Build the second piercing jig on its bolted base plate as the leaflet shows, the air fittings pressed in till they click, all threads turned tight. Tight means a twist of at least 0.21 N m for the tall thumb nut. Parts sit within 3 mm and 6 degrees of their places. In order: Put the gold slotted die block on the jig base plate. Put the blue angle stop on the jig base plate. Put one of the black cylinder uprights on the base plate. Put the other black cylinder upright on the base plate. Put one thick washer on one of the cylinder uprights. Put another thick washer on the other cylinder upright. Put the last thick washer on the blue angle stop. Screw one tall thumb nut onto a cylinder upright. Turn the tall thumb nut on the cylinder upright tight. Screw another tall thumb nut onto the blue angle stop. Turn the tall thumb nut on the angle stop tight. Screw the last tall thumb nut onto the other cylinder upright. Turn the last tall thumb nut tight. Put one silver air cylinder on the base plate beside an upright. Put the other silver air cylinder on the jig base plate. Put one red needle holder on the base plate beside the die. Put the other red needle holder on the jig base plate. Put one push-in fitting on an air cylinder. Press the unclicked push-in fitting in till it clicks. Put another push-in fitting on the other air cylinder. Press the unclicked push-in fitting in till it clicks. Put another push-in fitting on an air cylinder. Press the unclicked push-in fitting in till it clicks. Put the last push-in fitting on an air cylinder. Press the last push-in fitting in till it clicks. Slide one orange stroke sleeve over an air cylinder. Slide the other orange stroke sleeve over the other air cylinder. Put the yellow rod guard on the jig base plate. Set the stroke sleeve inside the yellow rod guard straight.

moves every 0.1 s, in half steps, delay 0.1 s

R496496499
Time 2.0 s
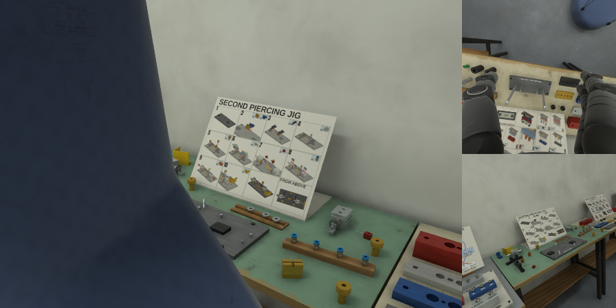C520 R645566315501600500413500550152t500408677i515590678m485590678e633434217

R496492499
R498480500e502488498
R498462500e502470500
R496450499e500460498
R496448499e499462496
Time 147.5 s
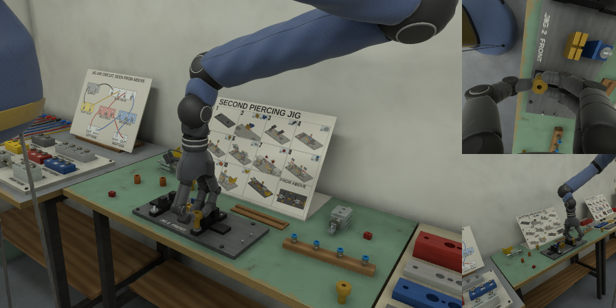C520 R479612461500600500547500588017t500477658i515514660m485520660e566487411

R498496498500448500500t500496500i500504500m500504500
R498496500502422500500t500495500i500510499m500505499
R498498500502412500500t500498501i500509500m500502500e505490495
R498498498500410500500t500500501i500506500
R498496500500410500500i500502500
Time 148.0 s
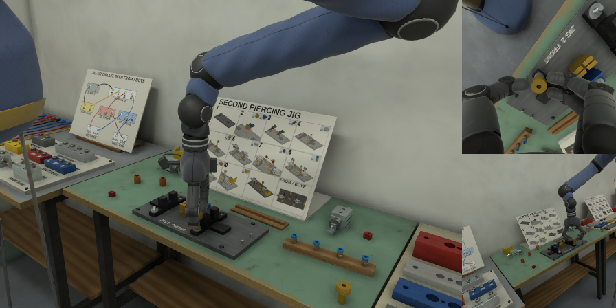C520 R479612461500600501494499600029t500472658i515523660m485525660e566486411

R498496500500412500500t500501500e503492496
R498498500500412500500
R498498500500412500500
R500498500500410500500e502490498
R500496500500410500500
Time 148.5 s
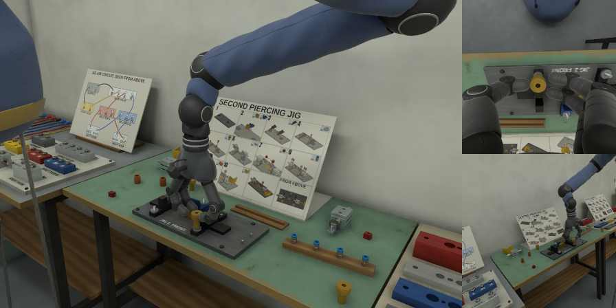C520 R479612461500600500420500560029t500473659i515525660m485525660e567485412

R498496500500412500500
R496498499500412500500e504492499
R498498500500410500500
R498498500500410500500
R498496502500412500500e502492500
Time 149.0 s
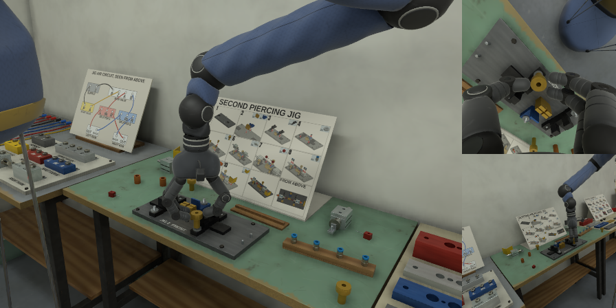C520 R480612461500600500403500477029t500473659i515525660m485525660e567482414

R498496500500412500500
R496498499500412500500e504490501
R496498499502412500500
R496496501502410500500
R496498497500410500500e499490504
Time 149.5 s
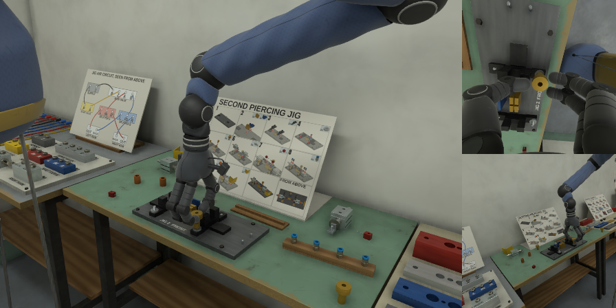C520 R479611462500600500454500411029t500473659i515525660m485525660e566481416

R496498497500412500500
R496496499500412500500
R496496499500412500500
R496498499500410500500e504490501
R496498497500410500500
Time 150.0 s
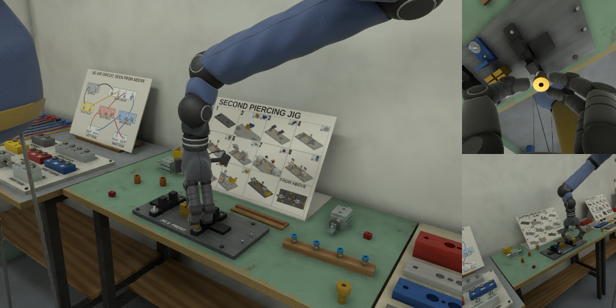C520 R479611461500600500538500408029t500473659i515525660m485525660e566479417

R496496497500412500500
R496496497500412500500e505490497
R498498498500412500500
R498498498500412500500
R498498498500410502500e503490496
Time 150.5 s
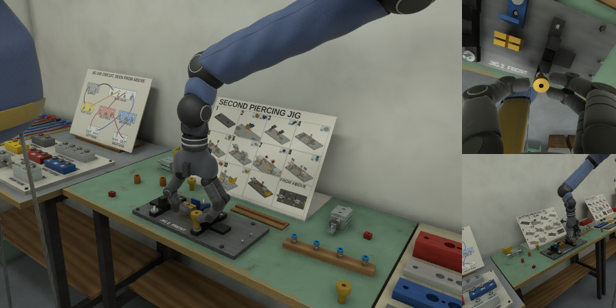C520 R479611461500600500595500469029t500473659i515525660m485525660e566477420

R498496498500410502500
R496496497500414500500
R496496497502424500500
R498498498500438500500e505490497
R498498498500464500500
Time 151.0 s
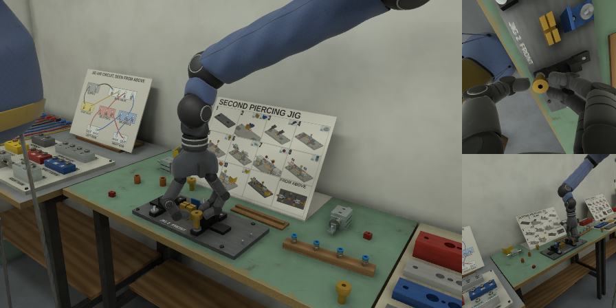C520 R479611461500600500587500549029t500473659i515525660m485525660e566475420

R496498499500488500500
hold
hold
R498496498500502500500t500504500i500496500m500496500
R498496498500504500500t500505500i500495500m500495500
